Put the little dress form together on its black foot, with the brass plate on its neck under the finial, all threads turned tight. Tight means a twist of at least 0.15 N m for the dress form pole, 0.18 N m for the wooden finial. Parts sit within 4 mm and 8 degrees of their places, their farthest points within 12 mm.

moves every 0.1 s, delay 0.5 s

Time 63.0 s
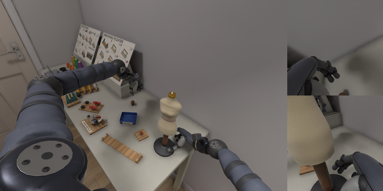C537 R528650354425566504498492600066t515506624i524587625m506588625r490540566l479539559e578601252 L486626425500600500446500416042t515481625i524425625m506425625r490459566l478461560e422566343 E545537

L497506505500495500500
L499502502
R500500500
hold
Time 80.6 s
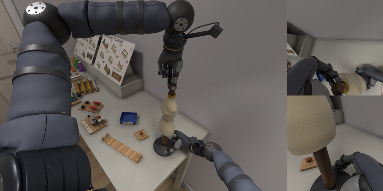C537 R526654355425566504498491600066t519506624i524587625m508587625r490541564l479539558e574603254 L525569355490594467472466410021t515472624i523436625m507437625r490459558l479460553e441521343 E545537

L500501497499560500500
L499501497500560500500
L498501498500560500500e514504505
L497501498500560500500
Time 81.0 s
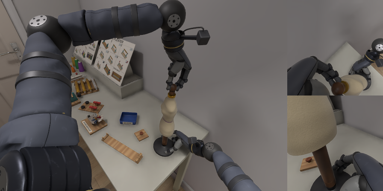C537 R526654355425566504498491600066t519506624i524587625m508587625r490541564l479539558e574603254 L525569355468594488413466465021t515472624i523436625m507437625r490458556l478459551e441527346 E545537

L497501498500560500500
L496501500500560500500e517502504
L496501501500560500500e516499502
L496501501500559501500e514500502
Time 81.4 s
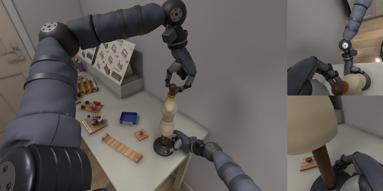C537 R526654355425566504498491600066t519506624i524587625m508587625r490541564l479539558e574603254 L525569354470594517419466547021t514472624i523436625m507437625r490458556l478459551e446529348 E545537

L496501502500559501500e512500501
L496501504500560500500e507487496
L496501504500560500500t501491498i500505499m500504498r500499500e503485495
L497501504500560500500t500498500i500501500m500501500r500499500e502494498
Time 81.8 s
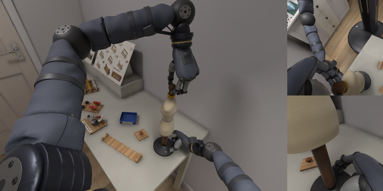C537 R526654355425566504498491600066t519506624i524587625m508587625r490541564l479539558e573603254 L524569354495594534486465593021t514472624i523436625m507437625r490458556l478459551e452531350 E545537

L498501505500552501500t500501500i500499500m500499500r500501500e500501500
L499501504500530501500t500502500i499497500m500497500r500501500
Lt500503500i500496500m500496500
L500501501500501500500t500503500i500496500m500496500
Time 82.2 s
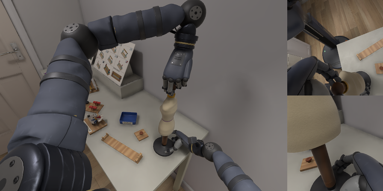C537 R526654355425566504498491600066t519506624i524587625m508587625r490541564l479539558e573603254 L524569354521594528555465576021t514472624i523436625m507437625r490458556l478459551e455529350 E545537

Li500497500
Lt500500499m500497500r500501502l500501501
L501500501500492500500r500501504l501503503
L501501500500470500500t501499500l501502505
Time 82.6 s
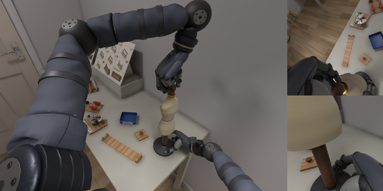C537 R526654355425566504498491600066t519506624i524587625m508587625r490541564l479539558e574603254 L524569354533594508592466521026t514475625i523434626m507435625r491458556l478459551e456527349 E545537

L502501498500450500500r500500506e500497499
L503501498500442500500
L504500499500441499500r499500504l500499503e494496498
L503501500499440499500e491497498
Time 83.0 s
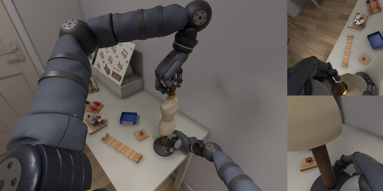C537 R526654355425566504498491600066t519506624i524587625m508587625r490541564l479539558e574603254 L524569354533594508591466522032t514477624i523431626m507431625r491459557l478459551e456527349 E545537

L503500500499440500500r500500502l500500502
L503501501500440500500l500500501e486498497
L504501502500440500500l500500501
L504500503500440499500l500500501e483496495
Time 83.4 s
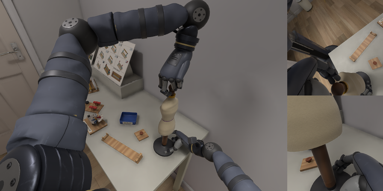C537 R526654355425566504498491600066t519506624i524587625m508587625r490541564l479539558e573603254 L524569354519594529554466577031t515477624i523431626m507430625r491459563l479461556e455526349 E545537

L503501504500441500500e482494494
L502500504500441500500e483493493
L502501504500440500500e484493493
L501501505500440499500e486491492
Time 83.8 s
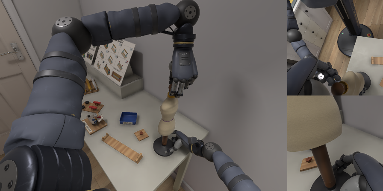C537 R526654355425566504498491600066t519506624i524587625m508587625r490541564l479539558e574603254 L525569354493594534483465592031t515476624i523431626m507430625r490459565l478461558e452526348 E545537

L500500505500441499500e489489491
L499500504500442500500e493487491
L499501504500443500500e497496497
L499501504500443500500e501509505
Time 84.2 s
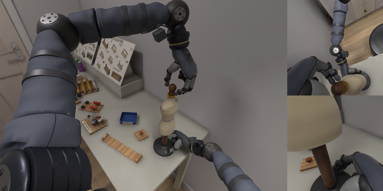C537 R526654355425566504498491600066t519506624i524587625m508587625r490541564l479539558e574603254 L525569354468594513413465535031t515476624i523431626m507430625r490459566l478461559e443522345 E545537

L498501504499442500500e504506504
L497501504500441500500e508499502
L497500502500441500500e512493500
L497501500500440500500
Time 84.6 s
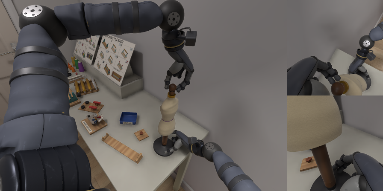C537 R526654355425566504498491600066t519506624i524587625m508587625r490541564l479539558e574603254 L525569355468594487413466464031t515476624i523431626m507430625r490459566l478461559e440519342 E545537

L497501500500440500500
L497500500500440500500e518485495
L497500499499440500500
L498501498499440500500e518487495
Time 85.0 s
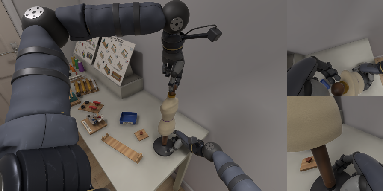C537 R526654355425566504498491600066t519506624i524587625m508587625r490541564l479539558e574603254 L525570355493594467481466408031t515476624i523431626m507430625r490459566l478461559e443519343 E545537

L498502499499444501500t500495500i500505500m500504500
L499501500500465501500i500506500m500505500
Lt500495500i500506500m500505500
Lt500500499i500506500m500505500
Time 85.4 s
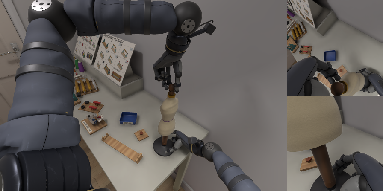C537 R526654355425566504498491600066t519506624i524587625m508587625r490541564l479539558e574603254 L524569355522594474560466427031t515476624i523431626m507430625r490459566l478461559e449514341 E545537

Lt500501500i500501500m500505500
Lm500505500
Lt501498500i500503499m500501500
Lt501492499i500506499m499502499
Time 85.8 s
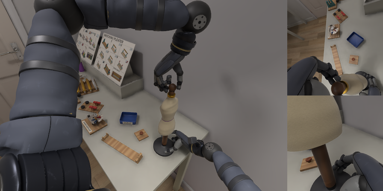C537 R526654355425566505498491600066t519506624i524587625m508587625r490541564l479539558e573603254 L524570354533594492592466478025t515474625i523435626m507434625r490459566l478461559e454511340 E545537

Lt501488497i499507498m499504498r500500497l501500497
hold
L500500502500504500500t501489497i499508498m500505498
L501500503500524500500r500500497l501500498
L502500504500547500500l500500498e488507503
L502500505500558499500e484509503
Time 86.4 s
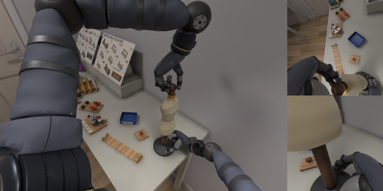C537 R526654355425566505498491600066t519506624i524587625m508587625r490541564l479539558e574603254 L524570354533594492591466478021t515474625i524437626m506438626r490459565l478461559e454511340 E545537

L503500504500559499500t501488498i498508498m500506498r499500497l500500498e482512504
L504500503500560500500t502487497i498509497l500499498e483514505
L505500502500560500500t502486496m500507497r500499497l500499498e485515505
L505500501500560500500t502486496r500499498l500499498e486516505
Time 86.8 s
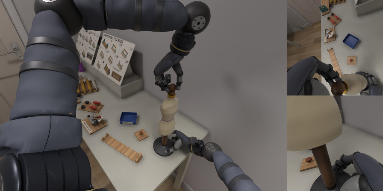C537 R526654355425566505498491600066t519506624i524587625m508587625r490541564l479539558e574603254 L524570355528594481578466447020t514473624i524438626m506438625r491460561l479460555e451513341 E545537

L505500500500560500500r500499498e488516504
L504500499500560500500r500499499l500499499e491515504
L504500498500560500500e494514505
L503500497500560499500e498513505
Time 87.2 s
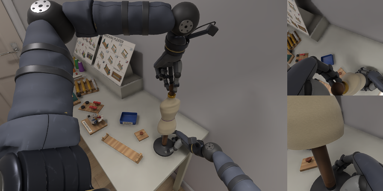C537 R526654355425566505498491600066t519506624i524587625m508587625r490541564l479539558e574604253 L525570355503594466508466406020t514473624i524438626m506438625r490459558l478460553e444519343 E545537

L502500496500560499500r499499499
L501500496500560500500
L501500496500560500500e510505505
L500500496500560500500
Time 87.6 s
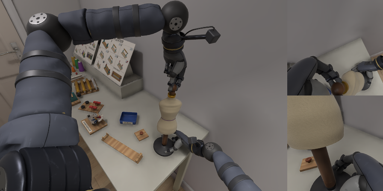C537 R526654355425566505498491600066t519506624i524587625m508587625r490541564l479539558e574603253 L525570355475594477432465436020t514473624i524438626m506438625r490458557l478459551e440525345 E545537

L498500496500560500500
L497500497500560500500e516504505
L497500498500560500500
L497500499500560500500
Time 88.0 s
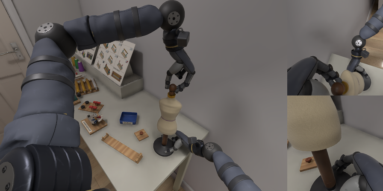C537 R526654355425566505498491600066t519505624i524587625m508587625r490541564l479539558e574603253 L525570354466594505407466513020t514474624i524438626m506439625r490458556l478458551e442529347 E545537

L496500500500559500500e516501503
L496500501500559501500e514498501
L496500501500560501500e513499501
L496500502500560500500e508490497
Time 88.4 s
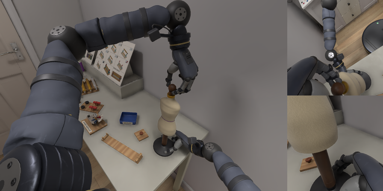C537 R526654355425566505498491600066t520506624i524587625m508587625r490541564l479539558e574604253 L525570354483594530452466581020t514474624i524438626m506439625r490458556l478458551e449532350 E545537

L496500504500560500500t501489497i499507498m500504498e504484495
L497500504500560500500t500496499i500502499m500501499e502491497
L498500505500555501500t500501500i500499500m500499500e501499500
L499500504500535501500t500502500i500498500m500498500
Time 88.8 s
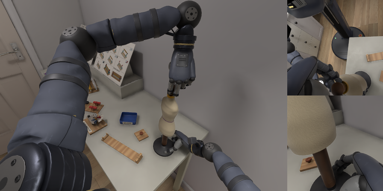C537 R526654355425566505498491600066t520506624i524587625m508587625r490541564l479539558e573604254 L524570354512594532533465588020t515474624i524438626m506439625r490458556l478458551e455532351 E545537

Lt500503500i500497500m500497500
Lt500504500i500496500m500496500
Li499494500m500494500r500500503l501502502
Lt501500500r500501504l500501503
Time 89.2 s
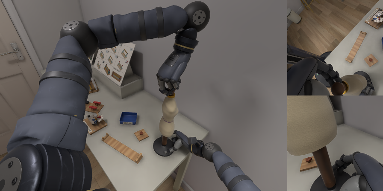C537 R526654355425566505498491600066t520506625i524587625m508587625r490541564l479539558e573604254 L524570354532594512589466531022t515475624i524437626m507438625r490458556l478458551e456529350 E545537

L501501501500496500500t500498500r500502507l501502506
L501501500500475500500r500500504e501497499
L502501498499453500500r500500504l500500503e499489495
L503500498499443499500l500500502
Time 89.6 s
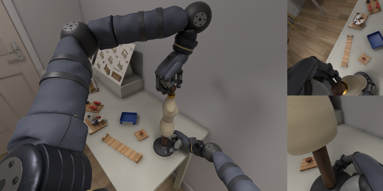C537 R526654355425566505498491600066t520506625i524587625m508587625r490541564l479539558e573604254 L524570354533594508592466521031t515478624i524433626m507433625r490458557l478459552e456529350 E545537

L503500498500441500500r500500502e494494497
L503500500500440500500
L503500501500440500500r500501501l501500501
L503501501500440500500
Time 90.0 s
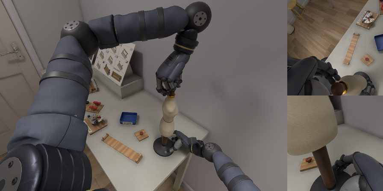C537 R526654355425566505498491600066t520506624i524587625m508587625r490541564l479539558e574604253 L524570354528594519578466552032t515477624i523430626m507430625r490459563l478461557e456527349 E545537

L504501502500440500500r500501501e484497496
L504500502500440499500e483495495
L503500503500441499500e482495494
L502500504500441500500
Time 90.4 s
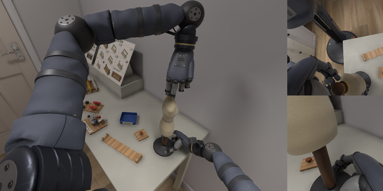C537 R526654355425566505498491600066t520506625i524587625m508587625r490541564l479539558e574604254 L525570354503594534509465593032t515477624i523430626m507430625r490459565l478461559e453525348 E545537

L502500505500440500500e484493493
L501500505500440499500e486490491
L500501505500441499500e488488490
L499501504499442500500
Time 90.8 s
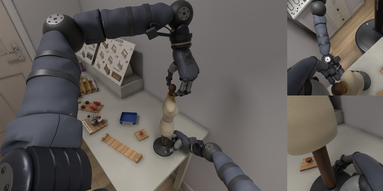C537 R526654355425566505498491600066t520506625i524587625m508587625r490541564l479539558e574604254 L525570354475594524432465565032t515477624i523430626m507430625r490460566l479461559e446524346 E545537

L499500504499442500500e497496497
L499500504500441500500e500507504
L498501504500441500500e504508506
L497501504500440500500e508498502
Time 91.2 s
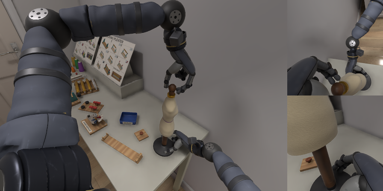C537 R526654355425566505498491600066t520506625i524587625m508587625r490541564l479539558e574604254 L525570354466594496407466488032t515477624i523430626m507430625r490460566l479461559e441520343 E545537

L497500503500440500500e512495501
L497500501500440500500
L497501500499440500500
L497501500499440501500e518485496
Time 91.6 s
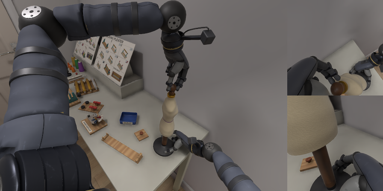C537 R526654355425566505498491600066t520506625i524587625m508587625r490541564l479539558e574604253 L525570355482594471449466421032t515477624i523430626m507430625r490460566l479461559e440521343 E545537

L497501499500440501500
L498500499500440500500e518487495
L499500498500443500500t500497500i500505499m500503500
L499500499500463500500t500495500i500507499m500505500
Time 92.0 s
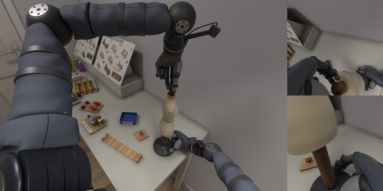C537 R526654355425566505498491600066t520506625i524587625m508587625r490541564l479539558e573604254 L524570355512594468530466411032t515477624i523430626m507430625r490460566l479461559e445518343 E545537

L499501501500486500500m500505500
Lt500496500i500504500m500505500
L500501502t500501500i500499500m500505500
Lm500505500
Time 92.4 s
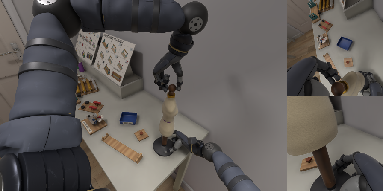C537 R526654355425566505498491600066t520506625i524587625m508587625r490541564l479539558e573604254 L524569354532594488588466467030t515476624i523431626m507431625r490460566l479461559e453512341 E545537

Lt501494499i500502500m500501499
Lt501488497i500505499m499502498r500500498l500500498
L501501501499503500500t501491498i500504499r500500497
L501501503499522500500l501500497e496502500
L501501505500545500500t501492498i499504499m500504499r500500497
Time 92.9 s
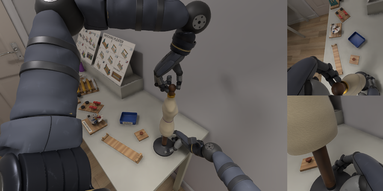C537 R526654355425566505498491600066t520506625i524587625m508587625r490541564l479539558e574604254 L524570354533594493591466478024t514475625i524435625m507437626r490460566l479461559e453512341 E545537

L502501504500557500500t500491498i499505499r500500497l501499498
L503501504500560500500t500490498l500500498e483511504
L504501504500560500500t500489497i499506498m500505498r500500497l500500498e483511503
L504501502500560500500t500488497l500500498e483514504
L504501501500560500500t501487497m500506498r500499497l500499498e485517505
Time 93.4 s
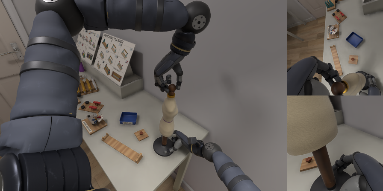C537 R526654355425566505498491600066t520506625i524587625m508587625r490541564l479539558e574604254 L524569355531594484584466458022t515473624i524435625m506436625r490460563l479461557e451513341 E545537

L505501501500560500500i499506499l500499498e487516505
L504500499500560499500r500499498l500499498e489515504
L504501498500560499500e492514504
L503501498500560500500
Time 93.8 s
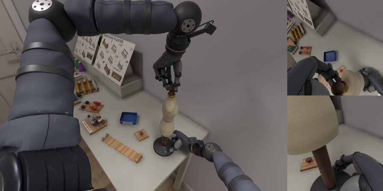C537 R526654355425566505498491600066t520506625i524587625m508587625r490541564l479539558e574604254 L524570355507594466520466408021t515473624i524436625m506437625r490460560l479460554e444519343 E545537

L503501497500560500500r500499499l500499499
L502501497500560500500e505509505
L500501497500560500500
L500501497500560500500i499506498r499498499
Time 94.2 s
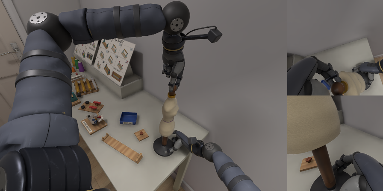C537 R526654355425566505498491600066t520506624i524587625m508587625r490541564l479539558e574604253 L525570355479594473441466427021t515472624i524436626m506437625r490459557l478459552e440525345 E545537

L499501497500560500500e514505505
L498501497500560500500
L497501498500560500500e517502504
L497501499500560500500
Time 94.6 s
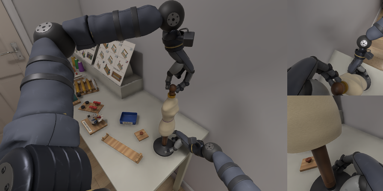C537 R526654355425566505498491600066t520506624i524587625m508587625r490541564l479539558e574604253 L525570354466594501406466500021t514473624i523436625m506437625r490458556l478458551e442530347 E545537

L496501500500560501500e517501503
L496501501500560501500e516499502
L496501501500559501500e513501502
L496501502500559500500e509491498
